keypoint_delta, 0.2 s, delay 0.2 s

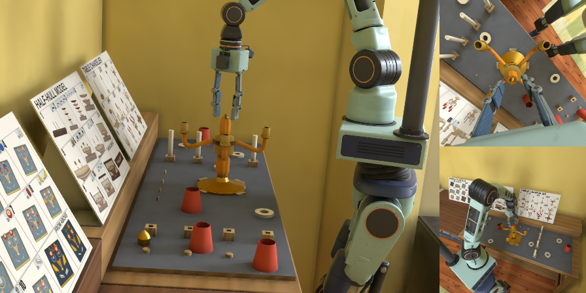R 41 366 1795, -1 100 1, 87 1 -50, 49. Base. Camera 1418, 2 26 97, 100 -6 0

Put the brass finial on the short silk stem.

R468488427495501500508500501 B500500500
